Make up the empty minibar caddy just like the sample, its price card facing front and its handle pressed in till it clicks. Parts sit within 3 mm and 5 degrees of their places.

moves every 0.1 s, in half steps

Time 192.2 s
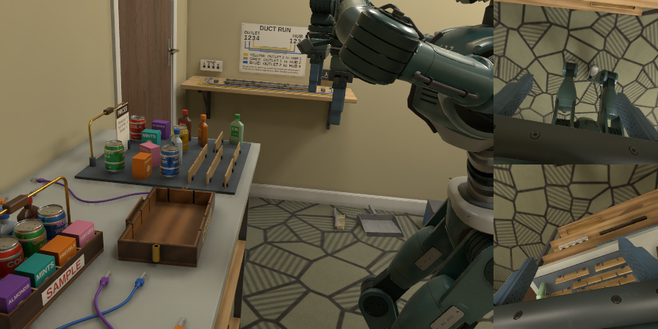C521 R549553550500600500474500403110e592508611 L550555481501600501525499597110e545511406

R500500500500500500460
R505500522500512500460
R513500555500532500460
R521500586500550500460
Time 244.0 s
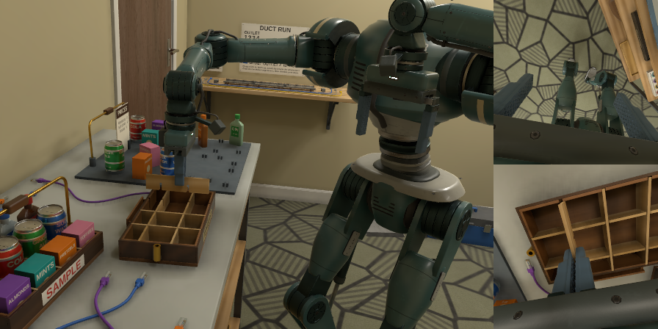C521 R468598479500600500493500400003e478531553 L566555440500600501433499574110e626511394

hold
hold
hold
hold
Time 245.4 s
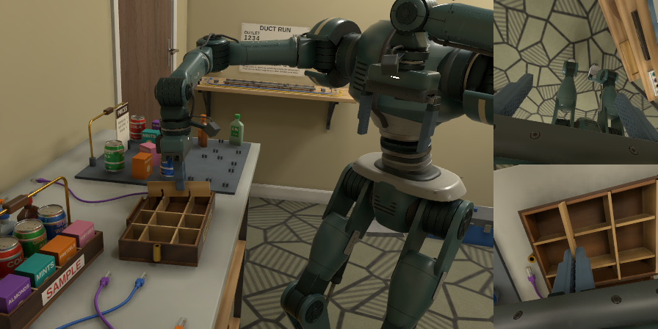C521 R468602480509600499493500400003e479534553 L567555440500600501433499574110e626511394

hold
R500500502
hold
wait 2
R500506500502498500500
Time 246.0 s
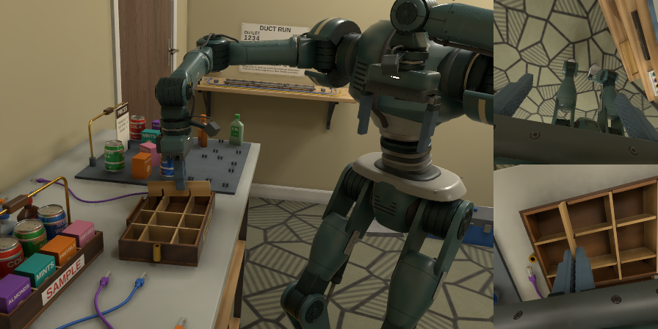C521 R468602480509600499493500400003e479534553 L567555440500600501433499574110e626511394

R500510500
R500512500
R500510500
R498506500
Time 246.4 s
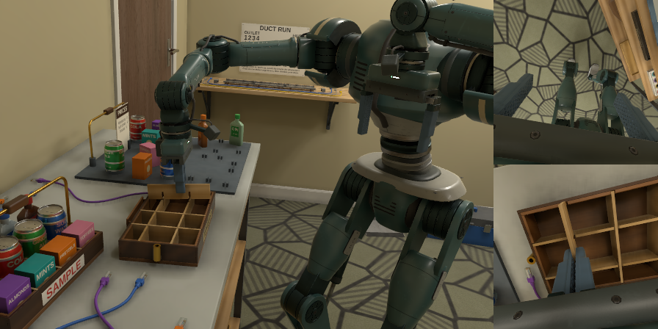C521 R468604480509600500494501400003e479534552 L567555440500600501433499574110e626511394

R496504499
hold
R500504500501500504500
R502506500499500508500
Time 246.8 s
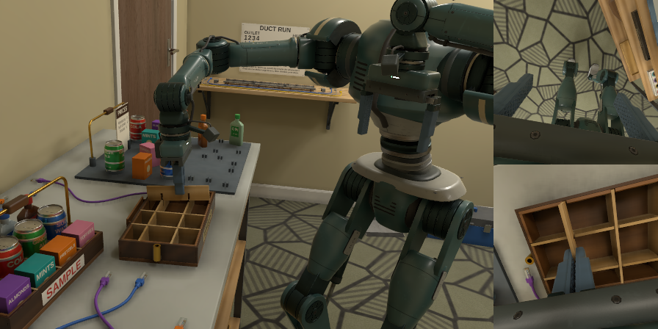C521 R468605480508600501494501400003e479535552 L567555440500600501433499574110e626511394

R502508500499500510500
R502510500501500510500
R502512500501500510500
R502518500
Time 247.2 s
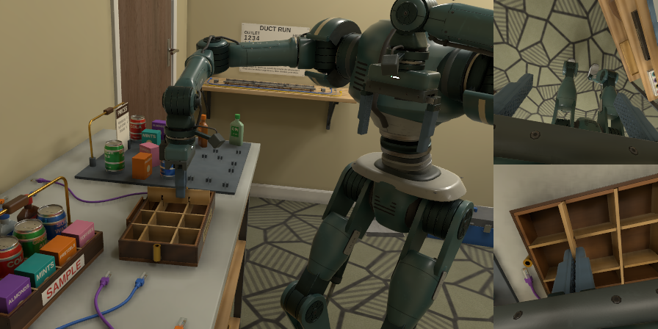C521 R468607480501600501494501400003e479535552 L567555440500600501433499574110e626511394

R500520500
R500522500
R500522500
R500522500
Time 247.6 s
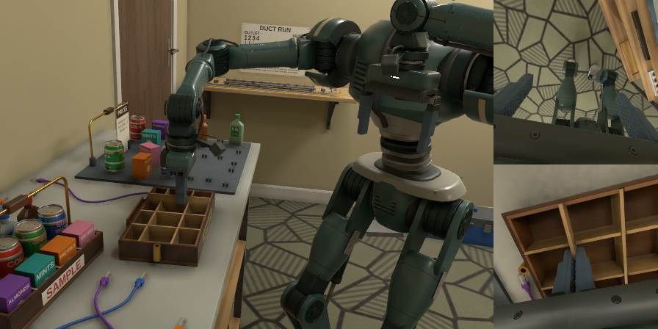C521 R469611480500600501494501400003e479537551 L567555440500600501433499574110e626511394

R500518500
R500510500
R500504500
hold
hold
